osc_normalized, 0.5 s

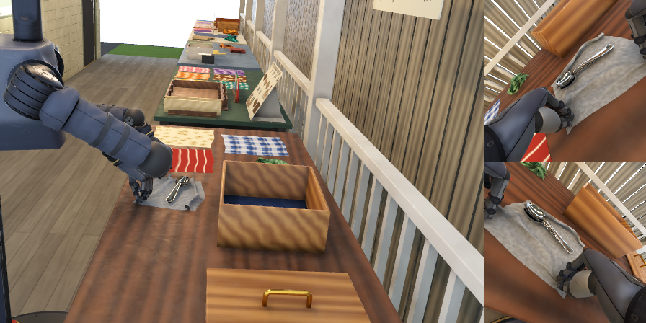R 352 48 16, 2 -1 -100, 95 -32 2, 0, tips 15 38 125, 24 48 125, 6 49 126, -10 41 66, -21 39 59. L 446 240 16, 2 -1 -100, -86 52 -2, 0, tips 15 -41 126, 25 -49 125, 7 -48 126, -10 -40 66, -22 -39 60. Base. Camera 152 -1453 686, 32 89 -33, 95 -31 8

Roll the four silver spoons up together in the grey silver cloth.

[0.001, -0.004, 0.000, 0.000, 0.000, 0.000, 1.00, 0.037, 0.204, -0.140, -0.041, -0.105, -0.059, -0.016, -0.103, -0.075, 0.000, 0.000, -0.030, 0.002, 0.003, -0.029, 0.000, 0.000, -0.004, 0.000, 0.000, 0.000, 0.99, 0.034, -0.221, -0.145, -0.044, 0.106, -0.062, -0.017, 0.097, -0.076, 0.001, 0.000, -0.025, 0.008, -0.002, -0.029, 0.000, 0.000, 0.000]
